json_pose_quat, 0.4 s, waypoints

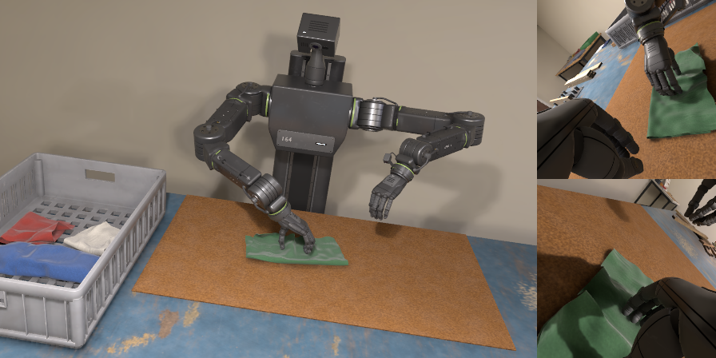R 551 17 14, 0 2 -100, -20 98 2, 51, tips 13 7 104, 18 72 105, 3 71 105, -10 73 102, -23 74 92. L 499 227 128, 8 -7 -99, -77 63 -11, 5, tips 13 -30 105, 17 -47 106, 3 -48 105, -10 -48 103, -23 -50 92. Base. Camera 1864 26 807, -91 -7 -41, -12 99 10
{"right": {"position": [0.551, 0.017, 0.014], "rotation": [0.002, -0.099, 0.995, 0.009], "gripper": 0.051, "thumb": [0.013, 0.007, 0.104], "index": [0.018, 0.072, 0.105], "middle": [0.003, 0.071, 0.105], "ring": [-0.010, 0.073, 0.102], "little": [-0.023, 0.074, 0.092]}, "left": {"position": [0.499, 0.227, 0.128], "rotation": [0.021, -0.425, 0.903, -0.049], "gripper": 0.005, "thumb": [0.013, -0.030, 0.105], "index": [0.017, -0.047, 0.106], "middle": [0.003, -0.048, 0.105], "ring": [-0.010, -0.048, 0.103], "little": [-0.023, -0.050, 0.092]}, "base": [0.000, 0.000, 0.000]}

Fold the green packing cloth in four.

{"right": {"position": [0.550, 0.016, 0.013], "gripper": 0.040, "thumb": [0.013, 0.014, 0.104], "index": [0.018, 0.067, 0.105], "middle": [0.003, 0.066, 0.105], "ring": [-0.010, 0.068, 0.102], "little": [-0.023, 0.068, 0.092]}, "left": {"position": [0.499, 0.228, 0.128], "thumb": [0.012, -0.030, 0.105]}}
